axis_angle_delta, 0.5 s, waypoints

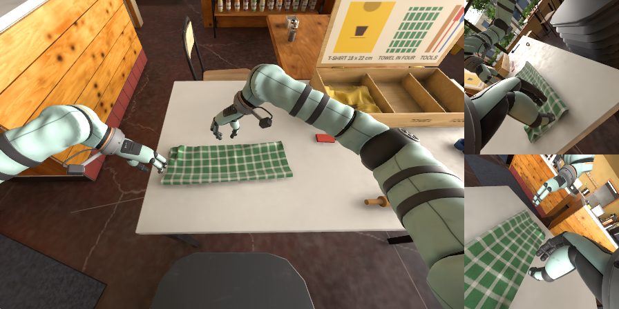R 517 19 852, -1 -1 -100, -1 100 -1, 24, tips 12 21 104, 18 58 106, 3 58 105. L 406 224 839, 0 0 -100, -2 100 0, 25, tips 13 -21 104, 18 -58 105, 3 -58 105. Base. Head 0 46. Camera 180 1 1281, 53 0 -85, 0 -100 0

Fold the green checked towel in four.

right position: -0.3 18.7 -2.7; rotation: 0.20 -0.62 -0.76 1.1; gripper: 2.4; thumb: 0.0 -0.1 0.0; index: 0.0 0.0 0.0; middle: 0.0 0.0 0.0
left position: 0.0 -1.1 -1.5; rotation: -0.06 0.16 -0.99 1.0; gripper: 2.5; thumb: 0.0 0.1 -0.1; index: 0.0 0.0 0.0; middle: 0.0 -0.1 0.0
base: 0.0 0.0 0.0
